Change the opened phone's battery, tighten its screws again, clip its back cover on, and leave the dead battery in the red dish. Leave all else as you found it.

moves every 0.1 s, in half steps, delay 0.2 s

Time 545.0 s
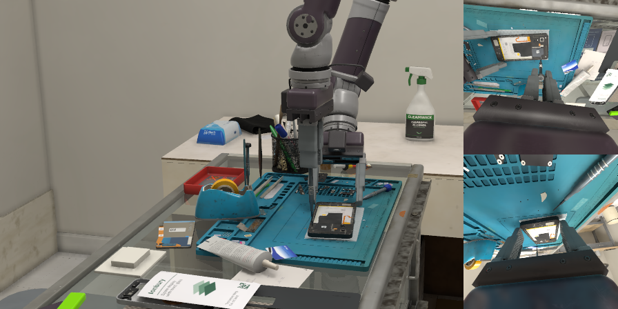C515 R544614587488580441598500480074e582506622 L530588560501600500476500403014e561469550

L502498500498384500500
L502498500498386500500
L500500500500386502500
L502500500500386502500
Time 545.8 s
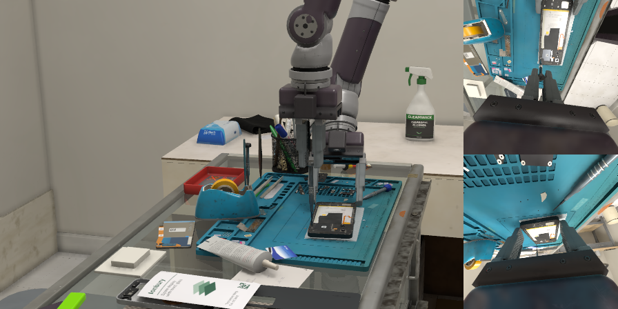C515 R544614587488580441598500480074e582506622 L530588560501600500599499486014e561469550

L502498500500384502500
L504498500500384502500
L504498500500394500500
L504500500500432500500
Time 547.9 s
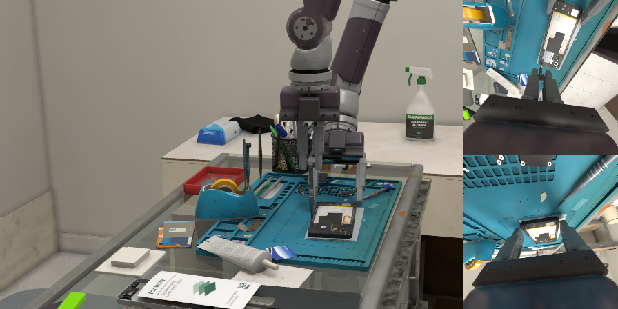C515 R544614588488580441598500480074e582506622 L530589560501600500594499466014e561470550

L502506500500616500500
L502506500500616500500
L504504500500616500500
L504504500500616500500
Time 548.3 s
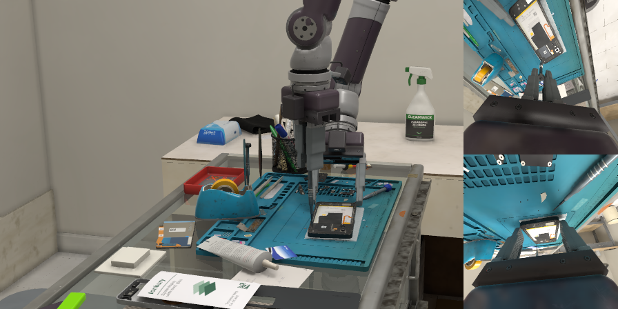C515 R544614587488580441598500480074e582506622 L530589560500600500538500408014e561470550

L504504500500616500500
L504504500498616500500
L504504500498618500500
L504504500500618500500
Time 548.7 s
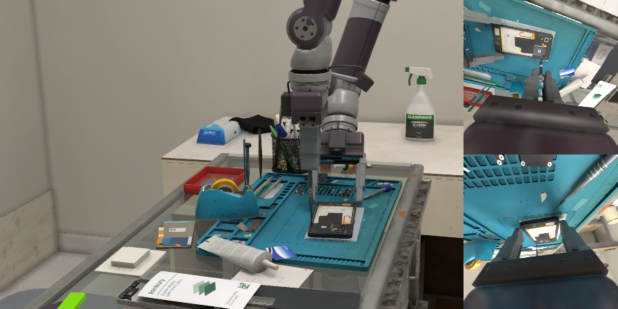C515 R544614588488580441598500480074e582506622 L530589560500600500457500410014e561470551

L504504498500618500500
L502504498500616500500
L502504498500616500500
L502504500498616500500
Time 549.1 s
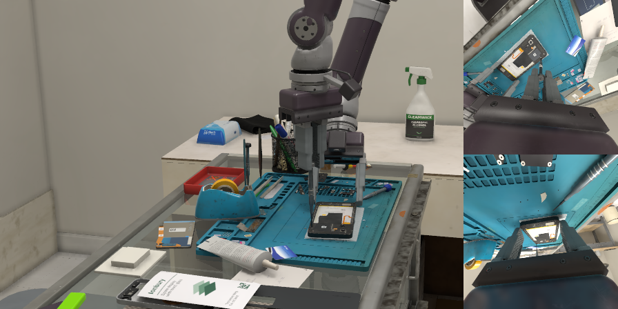C515 R544614588488580441598500480074e582506622 L530589560500600500404500472014e561470550

L504504500498616500500
L504504498500616500500
L502504498500616500500
L502504498500616500500
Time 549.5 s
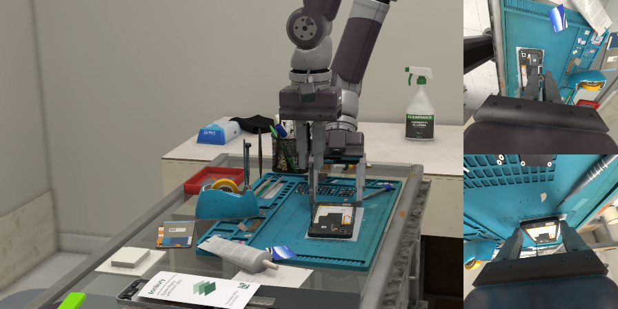C515 R544614588488580441598500480074e582506622 L531589560501600500415501552014e561470551

L502504498500610500500
L502500498500570500500
L502496500500520502500
L502494500500460502500
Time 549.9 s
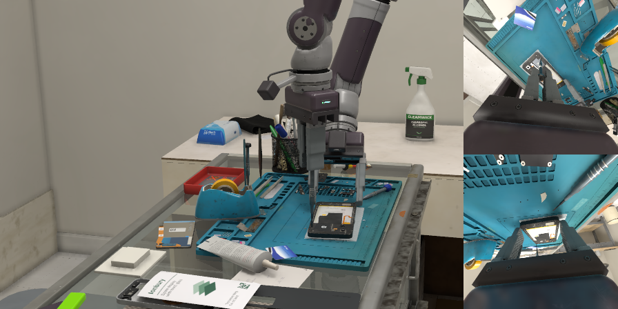C515 R544614588488580441598500480074e582506622 L531589560501600500469501595014e561470551

L502496500500414500500
L502498500500390500500
L502498500500386500500
L502498500500386500500
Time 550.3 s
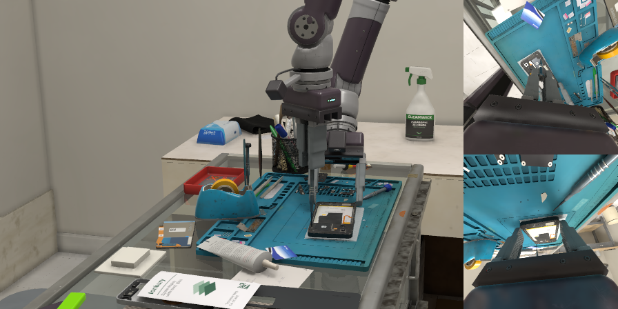C515 R544614588488580441598500480074e582506622 L531588560500600500427500568014e561469550

L502498500500386500500
L502498500500384500500
L502498500500386500500
L502500500500386500500
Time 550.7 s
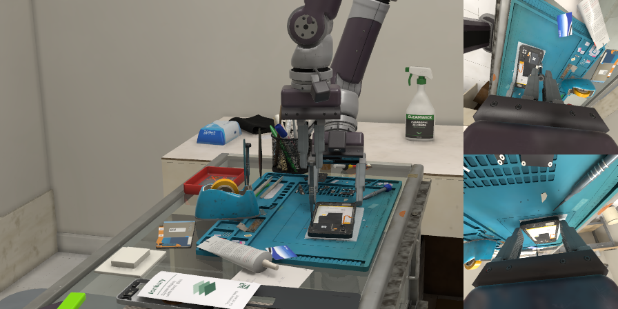C515 R544614588488580441598500480074e582506622 L530588560500600500400500492014e562469550

L500500500500386500500
L502498500500386500500
L502498500500384500500
L502498500500384500500
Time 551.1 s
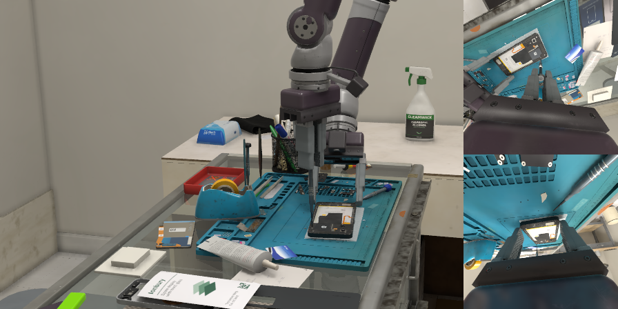C515 R544614588488580441598500480074e582506622 L530588560500600500439500421014e561469550

L502498500500386500500
L502498500500386500500
L502500500500384500500
L502500498500384500500
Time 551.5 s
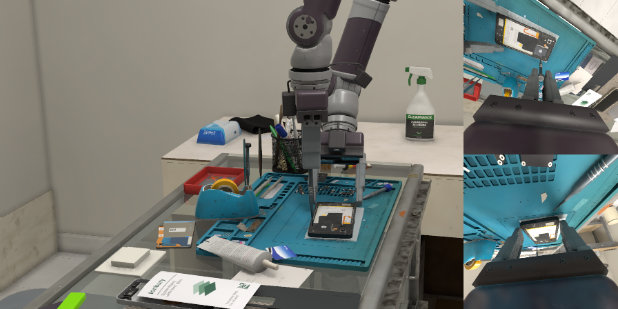C515 R544614588488580441598500480074e582506622 L530588560501600500518500402014e561469550

L502498498500386502500
L502498500500386502500
L504498500500384500500
L502498500500384500500
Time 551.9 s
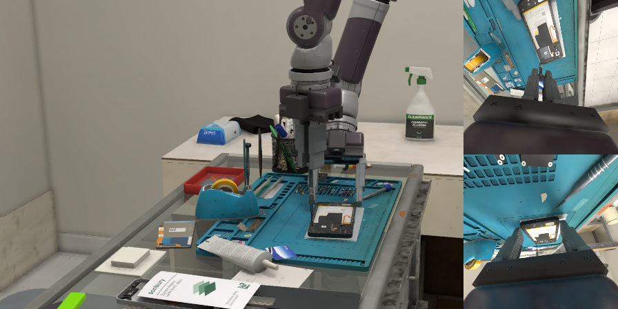C515 R544614588488580441598500480074e582506622 L530588560500600500585500447014e562469550

L502498500500384500500
L502498500500386500500
L504498500500386502500
L502498500498384502500
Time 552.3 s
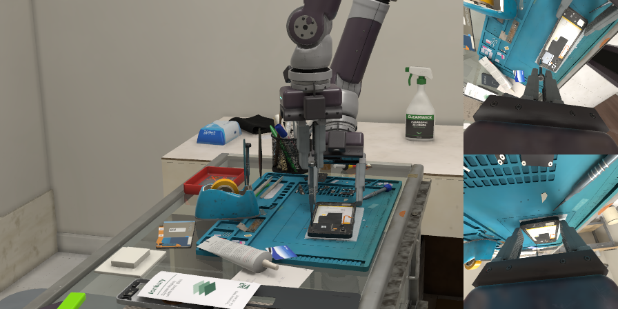C515 R544614588488580441598500480074e582506622 L530588560501600500596499527014e561469550

L504498502498394500500
L502498502500432500500
L502500500
L502500500500494500500
